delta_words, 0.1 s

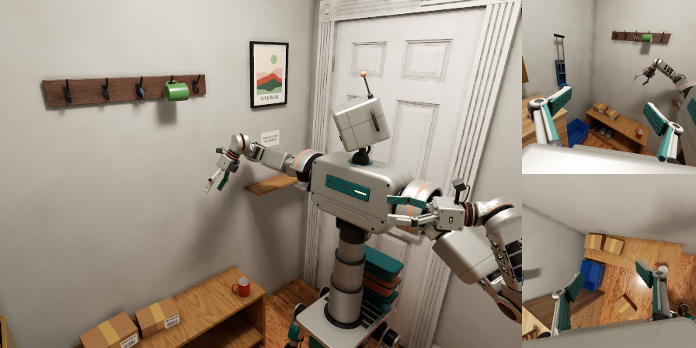R -230 593 1363, -51 85 -10, 38 33 87, 111. L 357 400 780, -93 9 34, 35 8 93, 144. Camera 1350, 0 35 94, 100 0 0

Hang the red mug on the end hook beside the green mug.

R right 9 down 70 away 3 tipaway 4 ccw 3 tipright 6 open 4 L right 0
